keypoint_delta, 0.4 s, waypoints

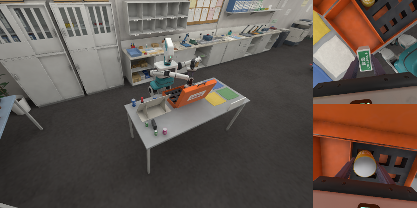R 464 1119 1426, 0 100 0, -88 0 -47, 73. L 529 1020 1691, 0 100 0, -100 0 3, 43. Base. Camera 1228, 2 68 73, 100 -3 0

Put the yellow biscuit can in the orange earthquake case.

R500511500492500496510500505 L500500500509500500490499501 B500500500
